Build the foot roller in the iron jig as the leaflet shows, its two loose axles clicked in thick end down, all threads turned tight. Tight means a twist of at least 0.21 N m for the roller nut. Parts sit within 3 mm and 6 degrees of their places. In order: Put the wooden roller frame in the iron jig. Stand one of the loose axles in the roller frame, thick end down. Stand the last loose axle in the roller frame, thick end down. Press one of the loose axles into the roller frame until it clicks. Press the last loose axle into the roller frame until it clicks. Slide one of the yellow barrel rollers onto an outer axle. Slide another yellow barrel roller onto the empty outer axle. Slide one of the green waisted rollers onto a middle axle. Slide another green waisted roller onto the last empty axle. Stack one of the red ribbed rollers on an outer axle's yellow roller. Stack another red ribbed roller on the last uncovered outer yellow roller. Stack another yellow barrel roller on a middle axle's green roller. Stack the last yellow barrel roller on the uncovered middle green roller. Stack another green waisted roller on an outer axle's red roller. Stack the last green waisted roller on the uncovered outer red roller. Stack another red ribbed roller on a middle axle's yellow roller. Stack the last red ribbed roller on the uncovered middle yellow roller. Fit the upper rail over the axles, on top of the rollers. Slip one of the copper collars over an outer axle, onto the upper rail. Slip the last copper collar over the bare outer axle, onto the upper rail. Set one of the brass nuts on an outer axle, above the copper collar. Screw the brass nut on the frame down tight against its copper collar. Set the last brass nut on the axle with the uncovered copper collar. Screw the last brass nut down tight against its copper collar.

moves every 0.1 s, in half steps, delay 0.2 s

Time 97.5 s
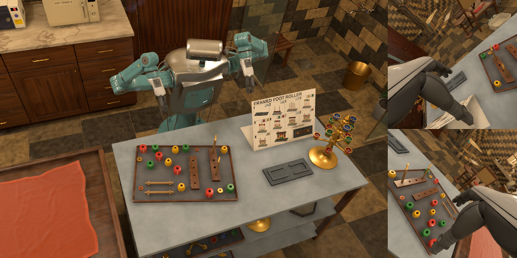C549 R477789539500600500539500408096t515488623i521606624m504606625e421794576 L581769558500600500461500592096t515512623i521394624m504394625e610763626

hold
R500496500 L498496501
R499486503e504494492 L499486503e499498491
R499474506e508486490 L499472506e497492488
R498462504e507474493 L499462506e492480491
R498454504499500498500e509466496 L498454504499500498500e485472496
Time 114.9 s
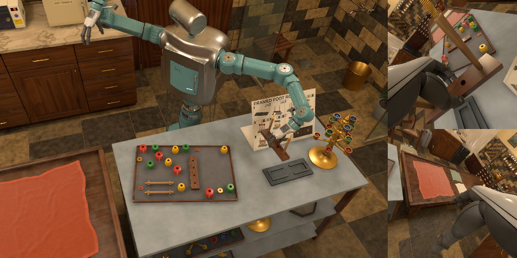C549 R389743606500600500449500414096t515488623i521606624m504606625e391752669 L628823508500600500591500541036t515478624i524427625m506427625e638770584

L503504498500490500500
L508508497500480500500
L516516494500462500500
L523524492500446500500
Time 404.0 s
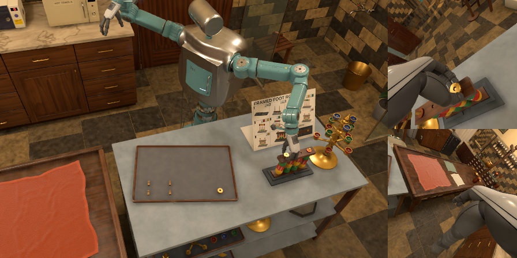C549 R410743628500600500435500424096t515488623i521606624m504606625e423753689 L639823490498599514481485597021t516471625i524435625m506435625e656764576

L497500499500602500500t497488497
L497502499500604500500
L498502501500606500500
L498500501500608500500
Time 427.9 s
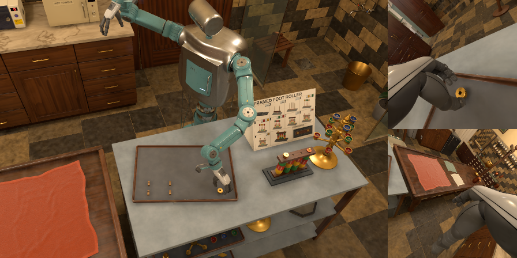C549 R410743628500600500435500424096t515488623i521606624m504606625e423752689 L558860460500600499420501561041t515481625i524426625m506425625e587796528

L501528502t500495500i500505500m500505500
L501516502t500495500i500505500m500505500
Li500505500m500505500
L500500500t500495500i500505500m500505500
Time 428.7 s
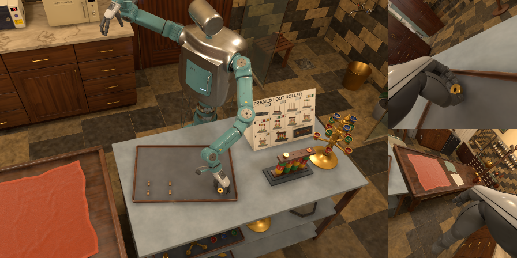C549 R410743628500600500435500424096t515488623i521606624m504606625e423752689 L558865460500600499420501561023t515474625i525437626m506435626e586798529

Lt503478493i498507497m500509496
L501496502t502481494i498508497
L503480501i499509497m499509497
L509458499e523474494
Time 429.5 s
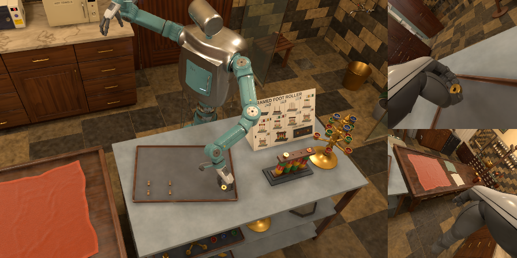C549 R410743628500600500435500424096t515488623i521606624m504606625e423752689 L566853460500600499423501564020t515471624i524437625m506435625e598792528

L608430495502520499500t503475491i498513496m500513495
L606430497500518500500
L607430498500518500500
L608430500501516502500
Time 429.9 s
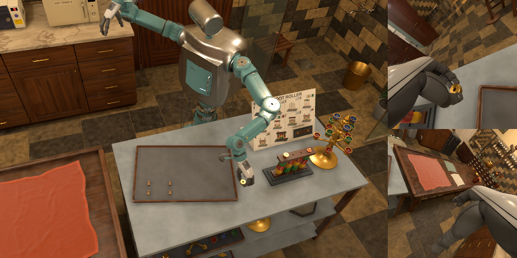C549 R410743628500600500435500424096t515488623i521606624m504606625e423752689 L589838459500600499433501574019t515471624i525438625m506436625e620783534

L611434508501512502500
L614442515500506500500
L614448527500500500500
L612456538500494500500
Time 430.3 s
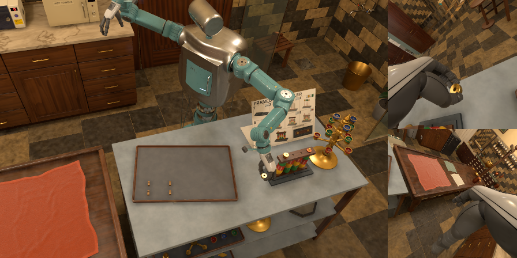C549 R410743628500600500435500424096t515488623i521606624m504606625e423752689 L616822461500600499440501580019t515471624i525438625m506436625e636775544

L610466549500486500500
L608474560502480499500e549482566
L606484571502474499500
L601492579500470500500
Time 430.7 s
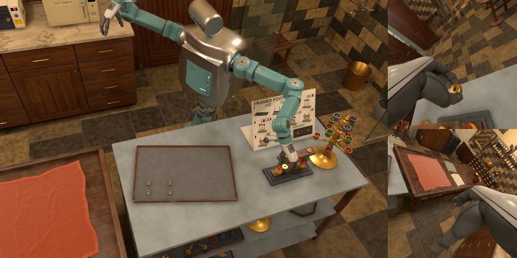C549 R410743628500600500435500424096t515488623i521606624m504606625e423752689 L637816471500600499433501574019t515471624i525438625m506436625e648770558

L599496583500466500500
L594498584500464500500
L593500585500462500500
L589502580502464499500e518492563
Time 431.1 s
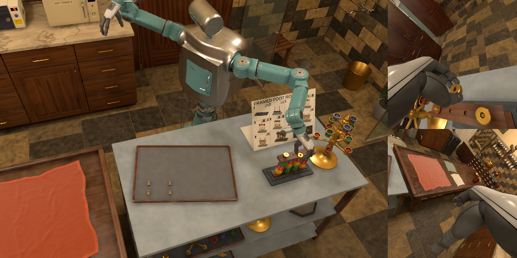C549 R410743628500600500435500424096t515488623i521606624m504606625e423752689 L658815488500600499417501556019t515471624i525438625m506436625e656765575

L566508559503474501500
L539514534500486500500
L517510515500494500500
hold
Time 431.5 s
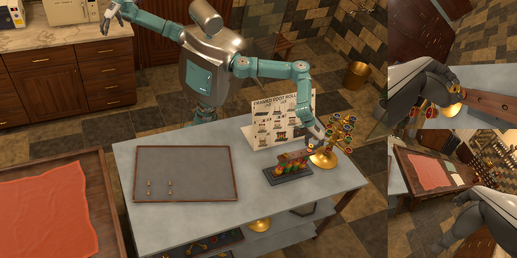C549 R410743628500600500435500424096t515488623i521606624m504606625e423752689 L673817501500600499408500539019t515471624i525438625m506436625e659764585

L501500502
hold
L500502500
L499510498499500496500
L496518498500500493500
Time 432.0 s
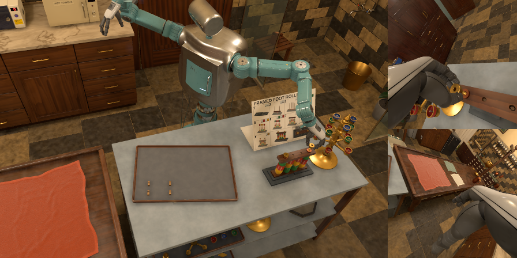C549 R410743628500600500435500424096t515488623i521606624m504606625e423752689 L673817502500600499407500538019t515471624i525438625m506436625e659764585

L496518498
L499516498499500498500
L500514500
L500510500
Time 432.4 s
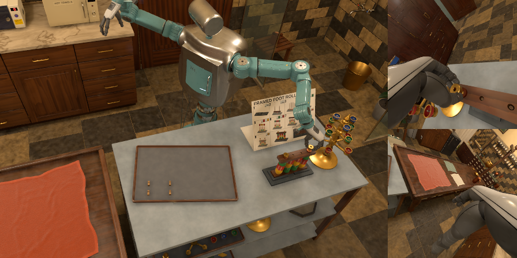C549 R410743628500600500435500424096t515488623i521606624m504606625e423752689 L673821502503600499407503538019t515471624i525438625m506436625e659764584

L500506500
hold
hold
L500504500502516499500t504475491i497513495
L499504498502536499500
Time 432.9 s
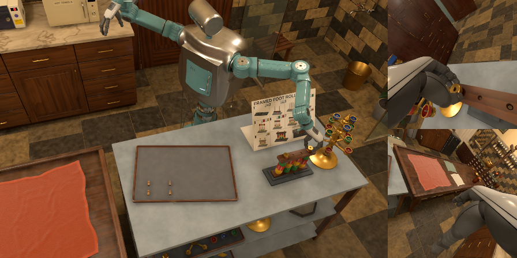C549 R410743628500600500435500424096t515488623i521606624m504606625e423752689 L673822502503600498408504538019t516471624i525438625m506436625e659765584

L497504499500570500500
L498504501501600502500
L498504501500600500500
L500504500500586500500
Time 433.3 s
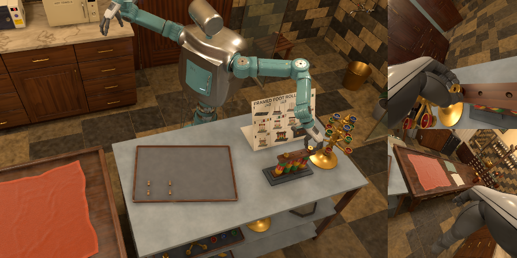C549 R410743628500600500435500424096t515488623i521606624m504606625e423752689 L673822502503600498435503576019t517471624i525438625m506436625e660764594

L500504500500580500500
L500504500500578500500
L500504500498576501500e505568489
L499504498498568501500t501475491e502574477
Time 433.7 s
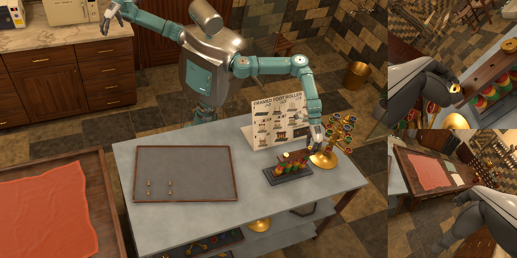C549 R410743628500600500435500424096t515488623i521606624m504606625e423752689 L673822502502600497483503598019t517471624i524438625m506436625e661768598

L499504498498542501500
hold
hold
hold
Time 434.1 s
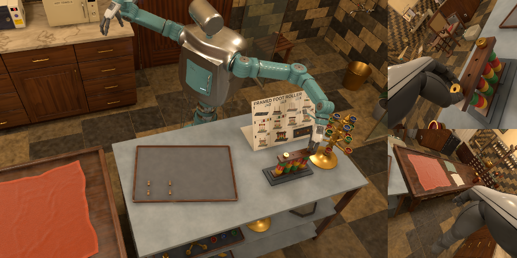C549 R410743628500600500435500424096t515488623i521606624m504606625e423752690 L673822502500600496521504598019t517471624i524438625m506436625e661778595

Lt501484495i498509497m500508496
Lt500496499i499502499m500502499
Lt500501500i500499500m500499500
Lt500501500i500498500m500498500
Lt500501500i500498500m500498500
Lt500502500i500497500m500498500
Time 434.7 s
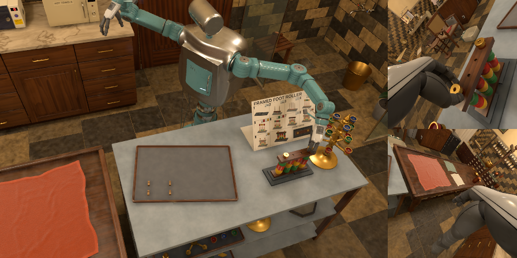C549 R410743628500600500435500424096t515488623i521606624m504606625e423752690 L673822502500600496521504598023t517473624i524436625m506435625e661778595

Lt500503500i500497500m500497500
Li500497500
Li500498500
Lt499500500i500498500
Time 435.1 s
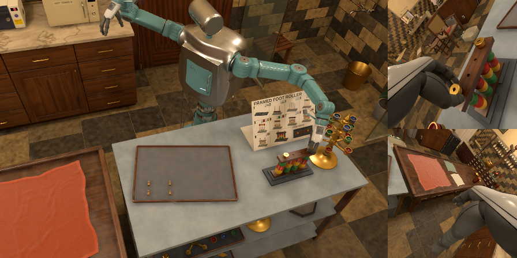C549 R410743628500600500435500424096t515488623i521606624m504606625e423752690 L673823502500600496521504598029t516476624i524433625m506431625e661778595

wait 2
L500500500500496500500
L500500500500490500500
L500500500502478499500i499500500
L500500500507450500500e501466512
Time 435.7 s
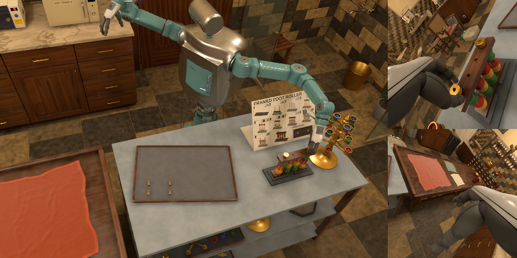C549 R410743628500600500435500424096t515488623i521606624m504606625e423752690 L673822502500600496518504598030t516476624i524431625m506431625e661777596

L502500499510424501500
L501498497511414502500e496448491
L499498496512410507500
L502500496510404508500e493474457
